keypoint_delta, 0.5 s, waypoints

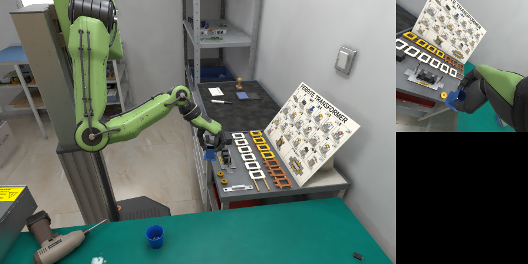R 41 528 715, 1 99 -10, 99 -2 -13, 26, tips 15 26 124, 24 68 125, 7 68 125, -10 38 62. Base. Camera 1519, 0 54 84, 100 1 0

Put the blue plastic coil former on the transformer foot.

R565512583516500504487502521t501511497i499493498m500494498r500500500 B500500500
